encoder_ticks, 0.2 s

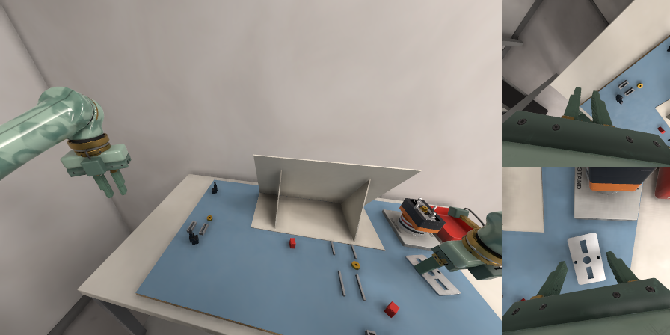R joints 108 107 -110 117 -124 81 -7, 346 -527 45, 22 -2 -97, -8 -100 0, 74. L joints 98 41 -68 76 139 -142 -76, 576 298 209, 0 0 -100, 25 -97 0, 20. Torso joints 287. Base. Head -8 31. Camera 176 -13 496, 85 -12 -52, -14 -99 0
3279,3267,801,3379,632,2975,1967,74,3165,2510,1274,2908,3632,428,1180,20,287,0,0,2048,1957,2401

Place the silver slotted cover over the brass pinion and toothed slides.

3271,3260,775,3371,634,2934,1987,74,3165,2510,1274,2908,3633,428,1180,20,287,0,0,2048,1957,2401
